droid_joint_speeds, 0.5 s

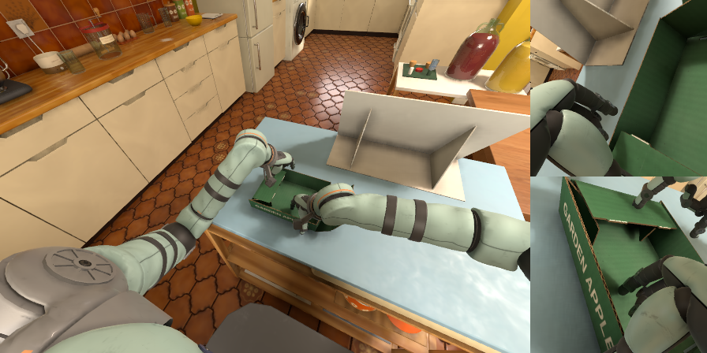R joints 81 24 -85 97 65 -60 82, 425 109 16, -18 10 -98, 77 63 -8, 52, tips 14 -6 102, 13 81 106, 5 37 63. L joints 31 24 -8 111 60 -104 30, 527 199 65, 9 9 -99, -89 45 -4, 55, tips 11 7 103, 13 -85 105, 5 -36 62. Torso joints 224. Base. Camera 142 37 544, 56 33 -76, 44 -90 -7

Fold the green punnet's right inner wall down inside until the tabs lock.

[0.00, 0.00, 0.00, 0.00, 0.00, 0.00, 0.00, 0.38, 0.000, -0.001, 0.002, 0.000, 0.000, 0.000, 0.000, 0.000, 0.000, 0.00, 0.00, 0.00, 0.00, 0.00, 0.00, 0.00, 0.50, 0.000, 0.000, 0.000, 0.000, 0.000, 0.000, 0.000, 0.000, 0.000, 0.000, 0.000, 0.000, 0.000]
